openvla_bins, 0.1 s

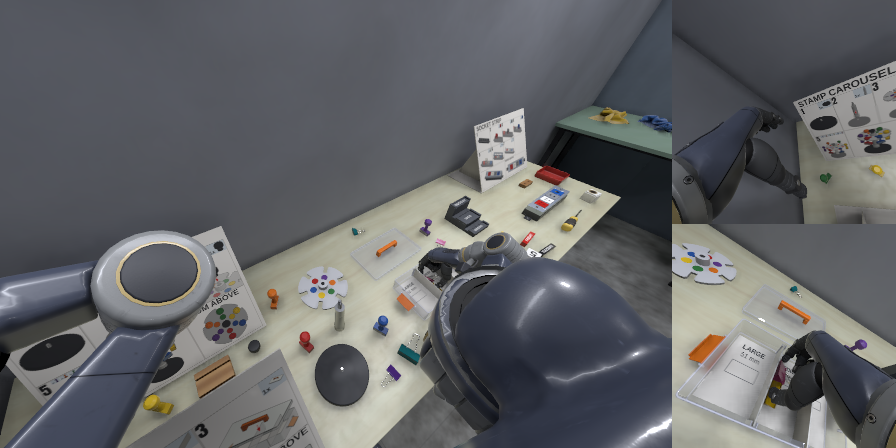R 289 167 753, -14 79 60, -56 -56 61, 29, tips 15 16 124, 15 77 125, 6 44 73, -10 39 63, -21 39 57. L -491 171 247, -1 74 68, 81 40 -43, 96, tips 15 12 123, 21 -106 124, 4 -106 125, -13 -107 122, -28 -104 102. Base. Camera 668, 0 -73 -68

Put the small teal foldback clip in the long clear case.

128 125 126 128 128 128 78 128 128 128 128 128 128 128 128 128 128 128 129 128 128 129 128 128 128 128 128 128 255 128 128 128 128 128 128 128 128 128 128 128 128 128 128 128 128 128 128
